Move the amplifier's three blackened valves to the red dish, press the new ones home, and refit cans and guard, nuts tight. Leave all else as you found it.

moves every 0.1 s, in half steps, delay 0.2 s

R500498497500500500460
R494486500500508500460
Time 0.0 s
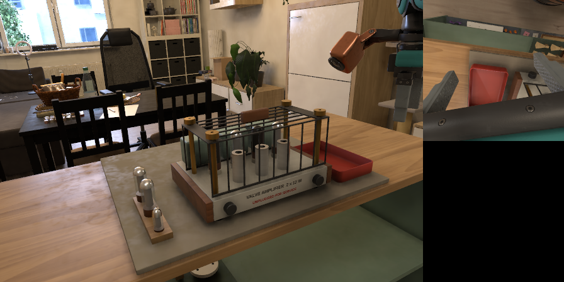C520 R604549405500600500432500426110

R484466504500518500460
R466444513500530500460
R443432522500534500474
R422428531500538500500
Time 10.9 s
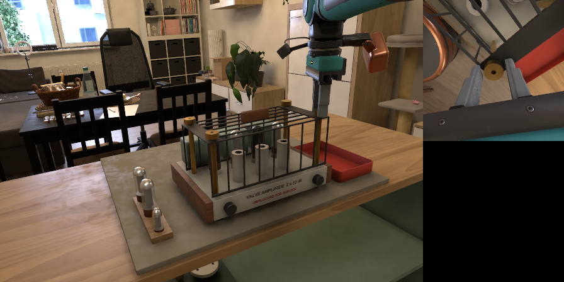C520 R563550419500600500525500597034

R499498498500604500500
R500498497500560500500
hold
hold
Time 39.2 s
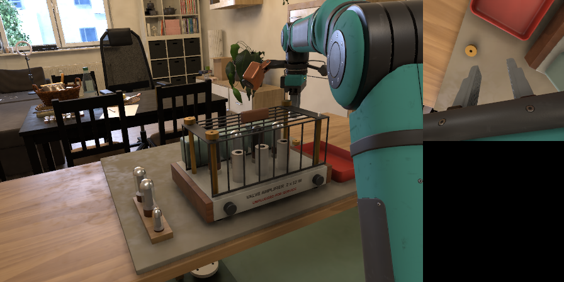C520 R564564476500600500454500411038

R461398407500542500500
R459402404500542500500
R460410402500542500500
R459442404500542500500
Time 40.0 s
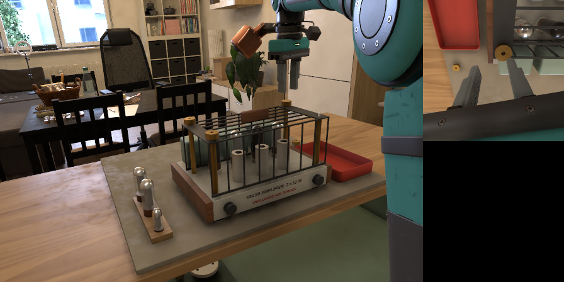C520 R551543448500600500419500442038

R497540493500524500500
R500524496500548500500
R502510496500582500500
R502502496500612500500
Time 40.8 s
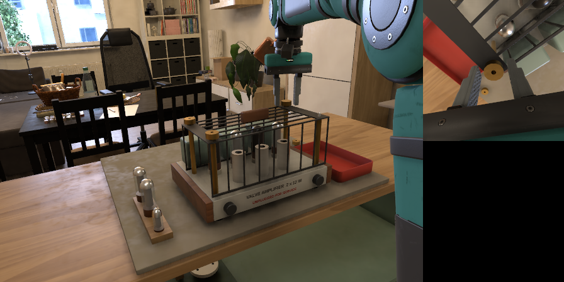C520 R550551447500600499402500520038

R500498496501632497500
R500498496500632500500
R500498497500632500500
R500496497500632500500
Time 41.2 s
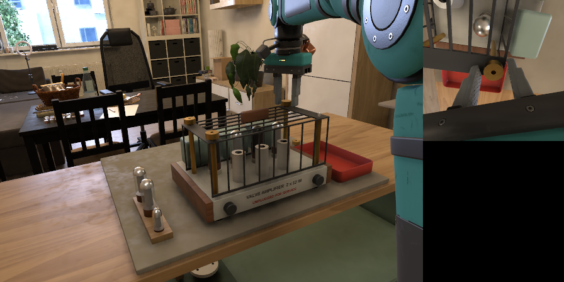C520 R550551446500600500440500580038

R501496498500632500500
R501496498500630500500
R500496498500624500500
R500496498500590500500
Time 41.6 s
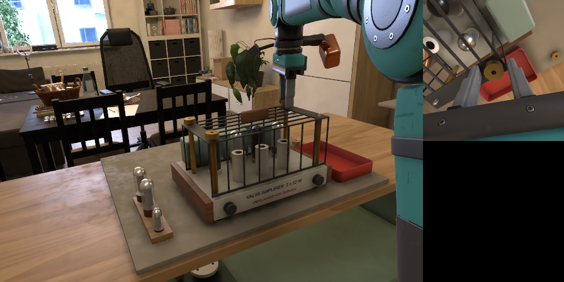C520 R550551446500600500509500600038

R499498498500552500500
hold
hold
hold
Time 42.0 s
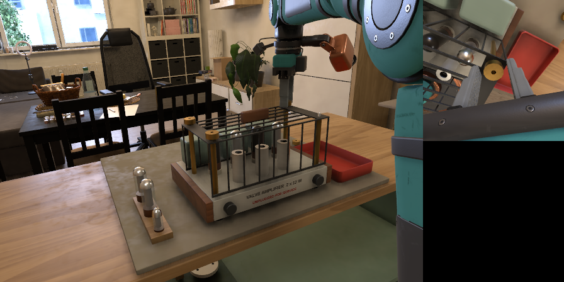C520 R550551447500600500547500588038

R500496496
R500496496500500500474
hold
hold
hold
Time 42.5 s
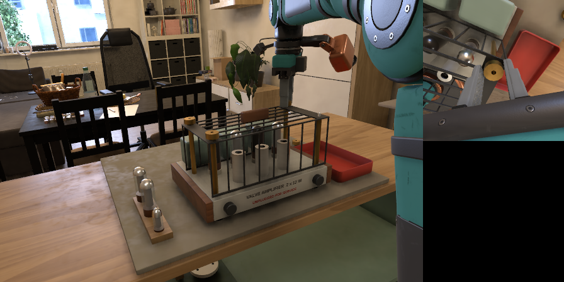C520 R550551447500600500547500588026

R501496497500474500500
R501496497499430498500
R501496497499388498500
R501496497500364500500
R499496496500354500500
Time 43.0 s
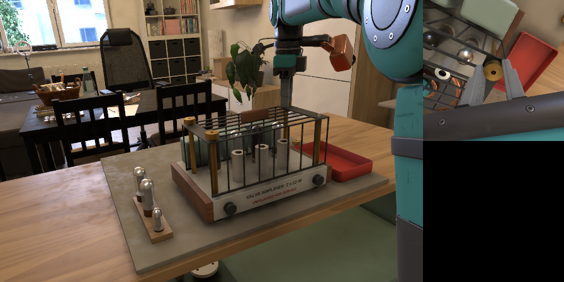C520 R550551447500600500529500596026

R500496498500352500500
R500496498500350500500
R499496497500350500500
R499496497500350500500
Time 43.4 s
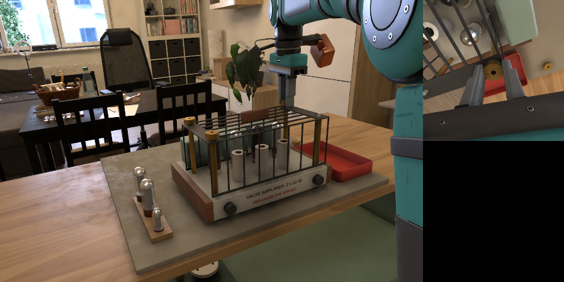C520 R550551446500600500452500588026

R500496497500350500500
R501496497500350500500
R499496498500350500500
R500496498500350500500
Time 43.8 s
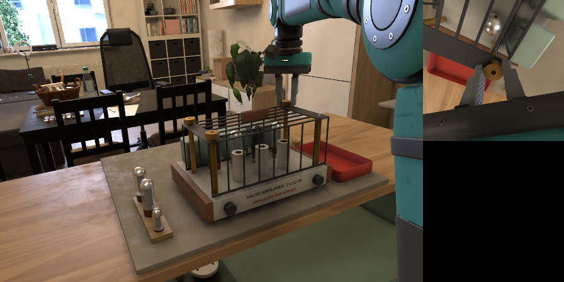C520 R550551446500600500403500524026

R500496498500350500500
R499496498500350500500
R499496497500350500500
R500496497500350500500
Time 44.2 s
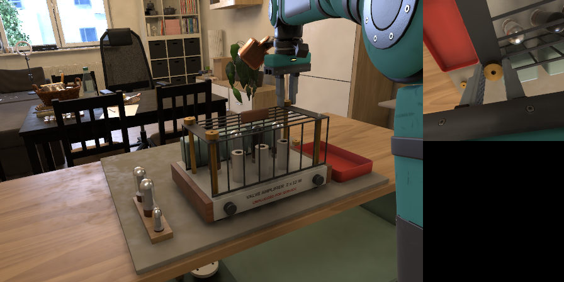C520 R551551446500600500417500444026

R499496498500350500500
R499496498500350500500
R499496498500350500500
R500496498500350500500
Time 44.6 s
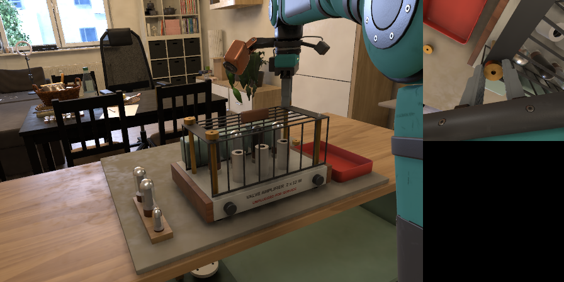C520 R551551447500600500485500401026

R498496498500350500500
R499496497500350500500
R499496497500350500500
R499496496500374500500
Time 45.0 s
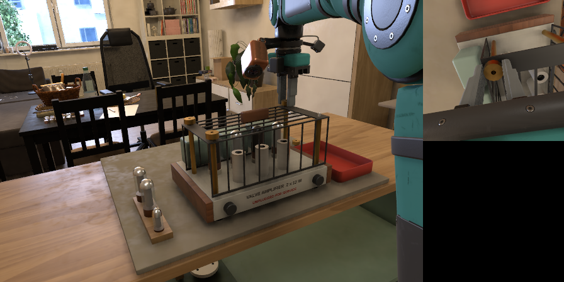C520 R551551447500600500563500422026

R499496496500418500500
hold
R499496496
hold
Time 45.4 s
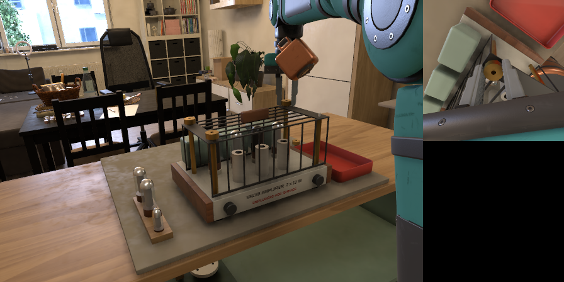C520 R550551447500600500597500475026

hold
R499496496500546500510
R499496496500594500509
R499496496500632500500
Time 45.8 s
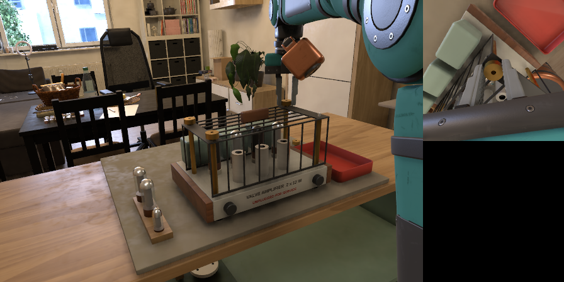C520 R550551447500600500598500478026

R501498497500646500500
R501498497500650500500
R500498497500652500500
R499496497500652500500
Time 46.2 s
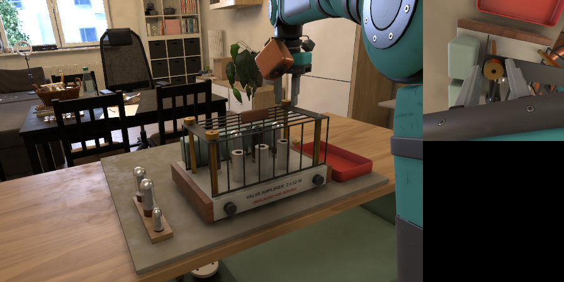C520 R550551446500600500562500422035

R501496498502652501500
R500496498502650500500
R502496498502650500500
R501498496502650501500
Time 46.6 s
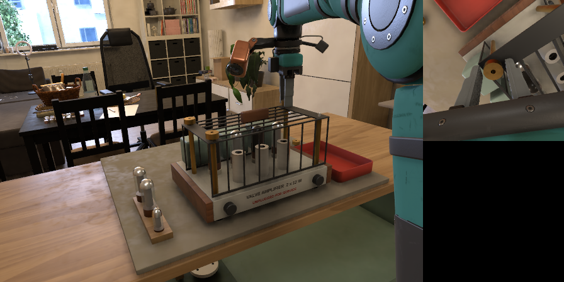C520 R550550447500600499483500401035

R501498497503652501500
R499498496501652502500
R500496497500652500500
R499496497500650500500
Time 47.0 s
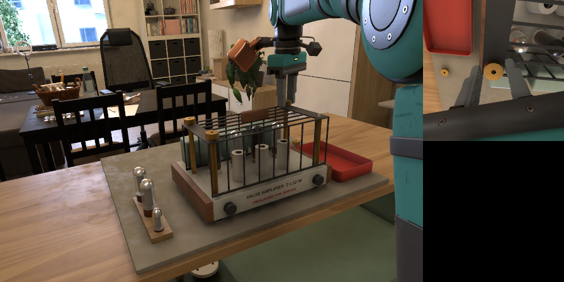C520 R550551447500600500416500446035

R500496498500650498500
R500496496500650498500
R499496496500652498500
R500498496500652500500
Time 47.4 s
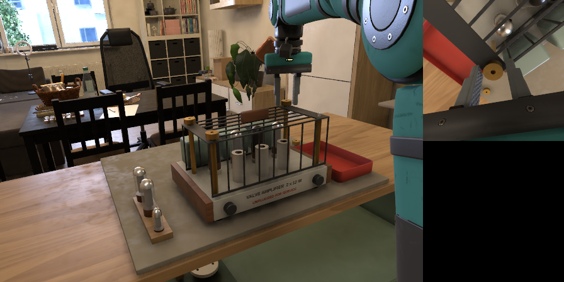C520 R550550447500600500404500527035

R501498497502652499500
R500498497501650499500
R499496497499650497500
R499496497498650499500
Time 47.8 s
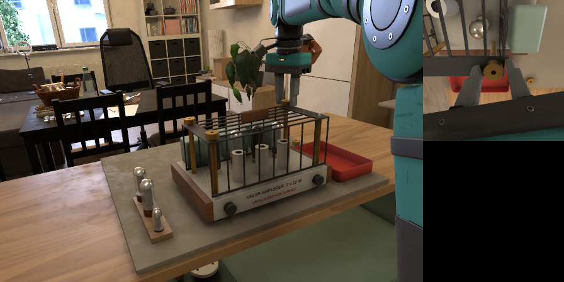C520 R550551446500600500456500590035

R500496498500650500500
R500498498500652500500
R501498498500644500500
R501498497500606500500
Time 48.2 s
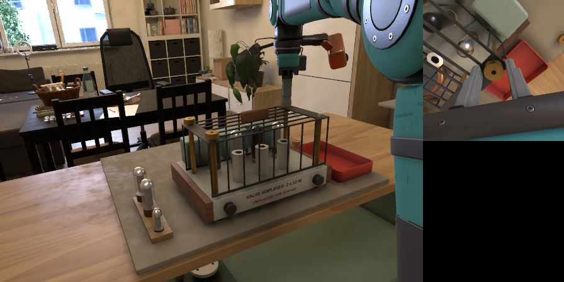C520 R550550447500600500536500593035

hold
R500496497
hold
hold
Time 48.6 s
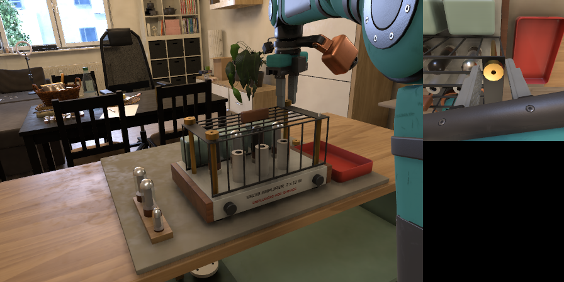C520 R550551447500600500580500560035

hold
R500496497500454500478
R500496497500408500500
R500498497500368500500
